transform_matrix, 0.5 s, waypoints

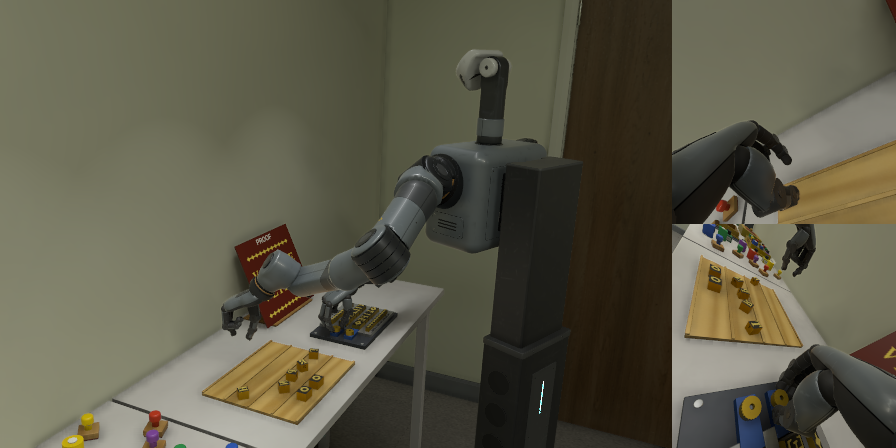R 406 176 839, 0 1 -100, 34 94 1, 16, tips 15 30 123, 25 64 124, 6 62 124, -13 40 63. L 366 529 935, 3 1 -100, -79 -61 -4, 16, tips 16 -24 123, 25 -68 125, 6 -44 75, -13 -40 66. Base. Camera -854 1255 1613, 73 -62 -27, -64 -77 2
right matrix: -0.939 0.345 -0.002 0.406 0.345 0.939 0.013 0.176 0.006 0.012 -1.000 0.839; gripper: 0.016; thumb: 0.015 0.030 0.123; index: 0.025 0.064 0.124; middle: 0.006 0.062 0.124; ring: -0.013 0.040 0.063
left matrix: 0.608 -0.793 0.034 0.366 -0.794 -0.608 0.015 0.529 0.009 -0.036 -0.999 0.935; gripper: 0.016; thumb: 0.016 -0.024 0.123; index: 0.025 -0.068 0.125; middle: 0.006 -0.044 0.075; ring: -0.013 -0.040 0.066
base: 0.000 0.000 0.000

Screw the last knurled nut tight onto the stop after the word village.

right matrix: -0.106 0.994 0.022 0.405 0.994 0.106 -0.002 0.180 -0.004 0.022 -1.000 0.840; gripper: 0.001; thumb: 0.019 0.042 0.120; index: 0.024 0.058 0.123; middle: 0.006 0.059 0.123; ring: -0.013 0.040 0.059
left matrix: 0.608 -0.793 0.034 0.366 -0.794 -0.608 0.014 0.530 0.010 -0.035 -0.999 0.934; index: 0.025 -0.069 0.125; middle: 0.006 -0.044 0.074
